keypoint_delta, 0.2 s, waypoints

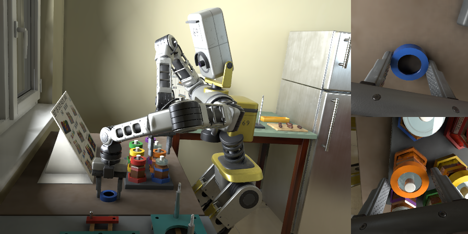R -20 442 1240, 0 100 0, -84 0 -54, 69. L -173 529 1013, 0 100 0, 100 0 5, 56. Base. Camera 544, 2 23 97, 99 -10 0

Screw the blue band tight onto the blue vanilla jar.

R498482507 L500500500488501499512500501 B500500500
